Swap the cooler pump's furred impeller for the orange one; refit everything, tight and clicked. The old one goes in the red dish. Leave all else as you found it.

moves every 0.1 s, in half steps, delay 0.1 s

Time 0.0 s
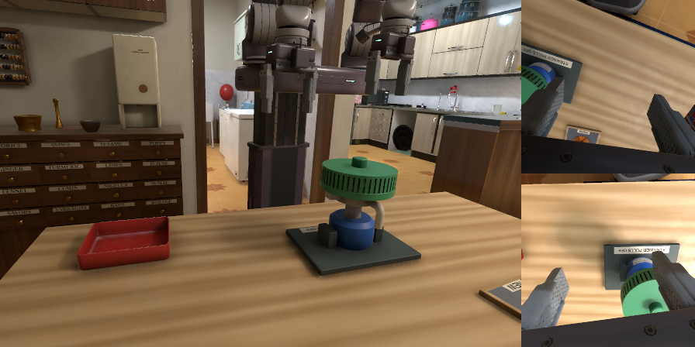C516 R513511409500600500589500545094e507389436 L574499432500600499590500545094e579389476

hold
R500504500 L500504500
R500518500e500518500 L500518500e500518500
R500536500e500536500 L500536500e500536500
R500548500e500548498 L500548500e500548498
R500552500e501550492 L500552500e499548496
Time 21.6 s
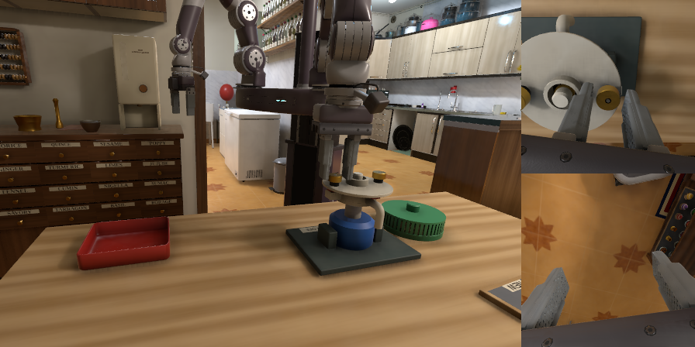C516 R426523520500600500569500428094e453403535 L533538379500600500401500489035e541427423

hold
hold
hold
L500498502500492500500
L500498502500454498500
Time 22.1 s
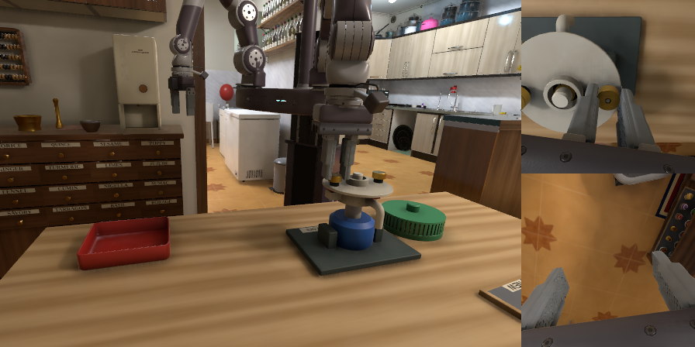C516 R426523520500600500569500428094e453403535 L533538379500600500401500489024e541427423

L500498502500412498500
L500498502500390498500
L500498502500386500500
L500498502500386500500
L500498502500388500500
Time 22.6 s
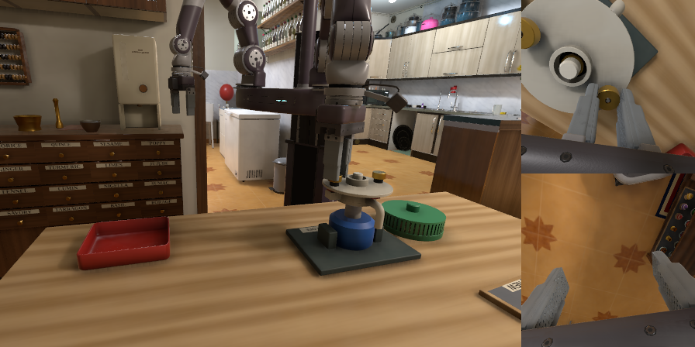C516 R426523520500600500569500428094e453403535 L533538379500600500441500420024e541427423

L500498502500386500500
L500498502500386500500
L500498502500386500500
L500498500500388500500
L500498500500386500500
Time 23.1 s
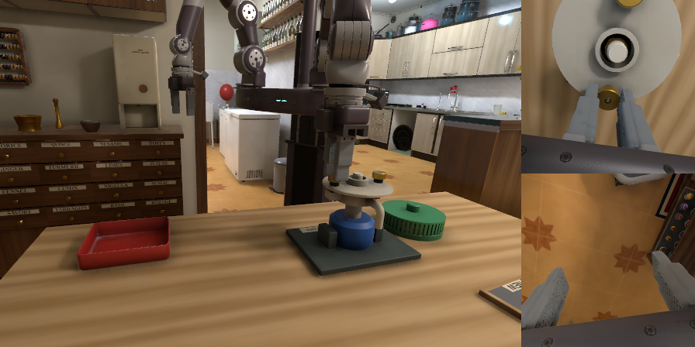C516 R426523520500600500569500428094e453403535 L533538379500600500538500407024e541427423

L500498500500388500500
L500498500498386500500
L500498500498386500500
L500498500498388500500
L500498500500388500500
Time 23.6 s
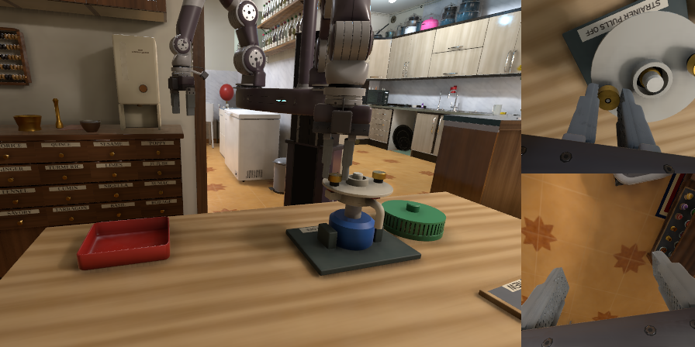C516 R426523520500600500569500428094e453403535 L533538379500600500599500484024e541427423

L500498500500386500500
L502498500500386500500
L502498500498386498500
L502498500500386498500
L502498500500386500500
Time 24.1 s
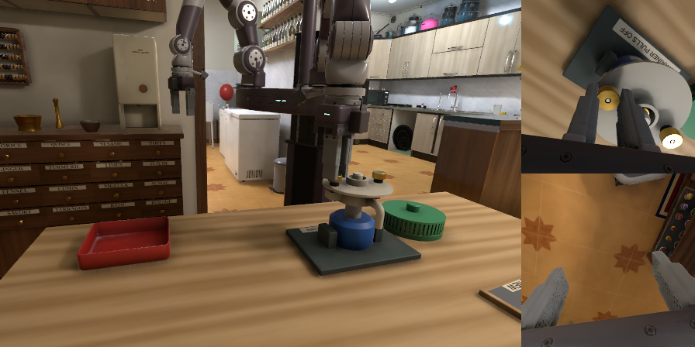C516 R426523520500600500569500428094e453403535 L533538379500600500565500576024e541427423

L502498500500388500500
Re502500500 L502498500500388500500e498494494
L502498500500386500500
L502498502500386500500
L502498502500386500500
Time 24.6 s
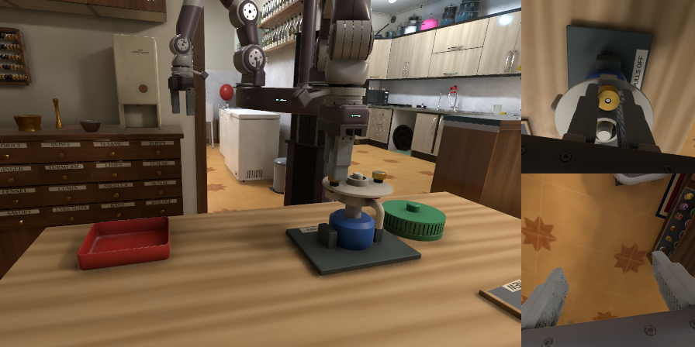C516 R426523520500600500569500428094e453403536 L533538379500600500469500595024e541426422

L502498502500388498500
L502498502500394498500
L502498502500432500500
hold
L502498502498496500500
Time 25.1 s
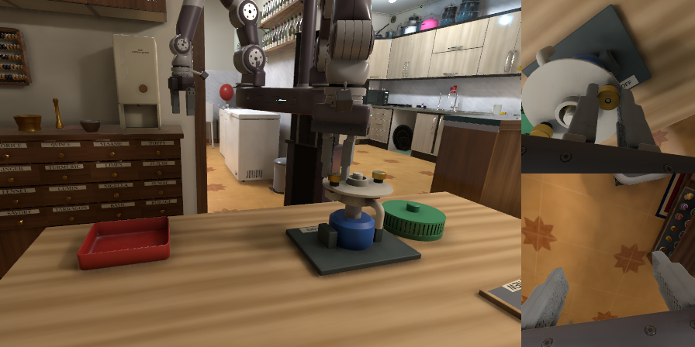C516 R426523520500600500569500428094e453403536 L533538379500600500410500543024e541426422

hold
hold
L502498502500506498510
L502498502500518498509
L500498502500554500500
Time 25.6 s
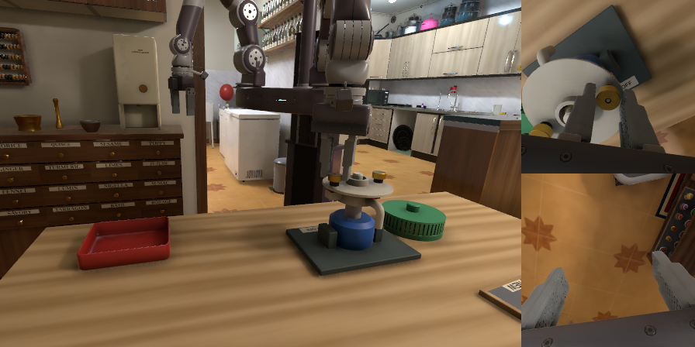C516 R426523520500600500569500428094e453403536 L533538379500600500411500546034e541426422

L500498502500588500500
L500498502500606500500
L500498502500610500500
L500498502500610500500
L500498502500610500500
